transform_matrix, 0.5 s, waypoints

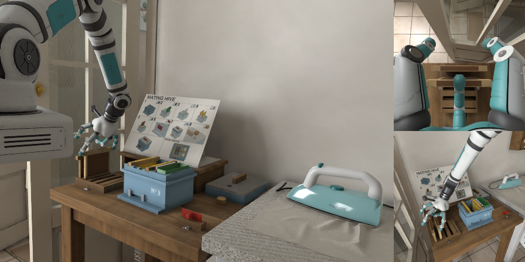R 452 524 955, -16 55 -82, 76 -46 -46, 105, tips 0 -80 147, 76 -24 147, 49 66 147, 12 -16 109, -79 -27 147. Base. Camera -25 -698 1227, 63 76 -15, 77 -63 5
matrix: 0.635 0.755 -0.163 0.452 0.694 -0.464 0.550 0.524 0.340 -0.462 -0.819 0.955; gripper: 0.105; thumb: 0.000 -0.080 0.147; index: 0.076 -0.024 0.147; middle: 0.049 0.066 0.147; ring: 0.012 -0.016 0.109; little: -0.079 -0.027 0.147
base: 0.000 0.000 0.000

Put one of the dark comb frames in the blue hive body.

matrix: 0.632 0.757 -0.167 0.458 0.694 -0.457 0.557 0.511 0.345 -0.468 -0.814 1.022; gripper: 0.091; thumb: 0.000 -0.081 0.147; index: 0.076 -0.024 0.146; middle: 0.035 0.053 0.150; ring: 0.012 -0.016 0.110; little: -0.063 -0.018 0.150
